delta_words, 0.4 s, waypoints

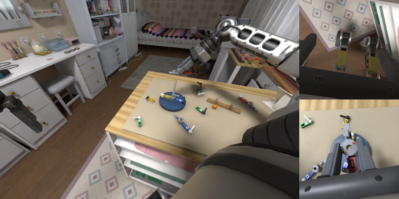R 148 235 486, -64 77 9, 12 -1 99, 27. L -308 213 114, 0 100 0, 82 0 57, 110. Base. Head -34 41. Camera 442, 0 66 75, 100 0 0

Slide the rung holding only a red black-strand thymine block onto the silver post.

R right 23 down 4 near 47 tipnear 1 ccw 14 close 6 B500500500 E501500
